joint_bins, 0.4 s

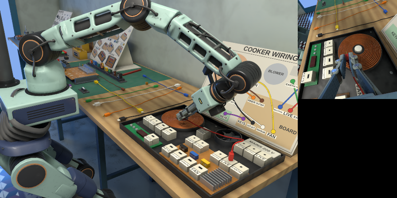R joints 45 66 -28 59 43 107 15, 372 -345 868, 1 75 -66, 100 0 1, 11. Torso joints 302. Base. Camera -195 -942 1257, 53 76 -38, 82 -58 0

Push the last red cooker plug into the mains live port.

128 102 123 127 105 123 91 0 128 128 128 128
